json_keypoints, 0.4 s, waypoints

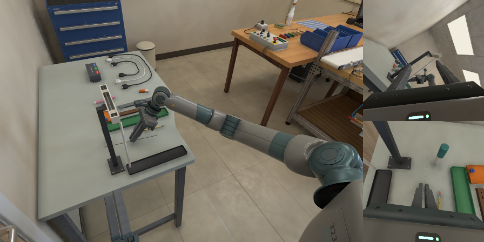R 769 -438 31, 47 31 -83, 55 -83 0, 8. L 664 -87 165, 52 -74 42, -52 11 85, 84. Camera 405 175 772, 16 -72 -67, -97 -24 3
{"right": {"points": [712.7, -474.9, 130.4, 761.6, -426.0, 31.4, 777.1, -449.2, 31.5]}, "left": {"points": [601.2, 2.4, 114.7, 637.0, -81.3, 208.5, 691.1, -92.4, 120.6]}}

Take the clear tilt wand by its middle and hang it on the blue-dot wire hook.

{"right": {"points": [649.1, -469.2, 179.5, 707.6, -420.4, 86.2, 718.5, -437.2, 86.4]}, "left": {"points": [538.8, -81.9, 106.9, 612.3, -159.6, 165.0, 631.5, -157.5, 129.4]}}
